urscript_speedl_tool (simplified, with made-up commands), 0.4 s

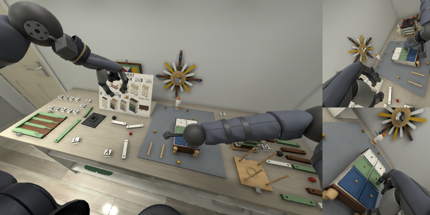R 163 491 304, 27 96 -2, 16 -2 99, 44, tips 15 6 124, 15 87 125, 6 43 74, -10 41 65, -22 39 60. L -161 216 333, 0 100 0, -74 0 -67, 23, tips 15 -27 124, 24 -66 126, 7 -66 125, -10 -40 66, -21 -40 59. Base. Head 13 42. Camera 582, 0 66 75, 100 0 0

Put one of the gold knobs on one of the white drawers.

right: speedl(in_tool([0.065, 0.028, -0.092, -0.04, 0.11, -0.41]), a=5)
right: rq_move(193)
right: set_thumb([0.000, 0.034, 0.000])
right: set_index([0.001, -0.039, 0.000])
right: set_middle([0.000, 0.000, 0.000])
right: set_ring([0.000, 0.000, 0.000])
right: set_little([0.000, 0.000, 0.000])
left: speedl(in_tool([0.000, 0.000, 0.000, 0.00, 0.00, 0.00]), a=5)
left: rq_move(194)
left: set_thumb([0.000, 0.000, 0.000])
left: set_index([0.000, 0.000, 0.000])
left: set_middle([0.000, 0.000, 0.000])
left: set_ring([0.000, 0.000, 0.000])
left: set_little([0.000, 0.000, 0.000])
set_base([0.000, 0.000, 0.000])
set_head([0.00, 0.00])
